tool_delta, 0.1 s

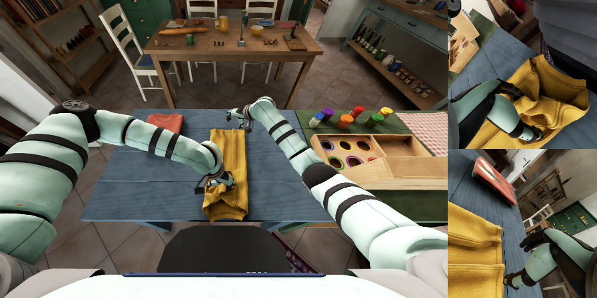R 55 520 505, -5 98 19, -76 -16 63, 57, tips 13 5 104, 18 74 105, 3 74 105. L -17 546 197, -34 94 -1, -94 -34 -3, 64, tips 12 -1 104, 17 -77 105, 4 -78 105. Base. Head 0 50. Camera 1394, 1 83 56, 100 -1 0

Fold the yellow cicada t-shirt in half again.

Rt500500500i500500500m500500500 L500507500499499501499t500500500i500500500m500501500 B500500500 E500500
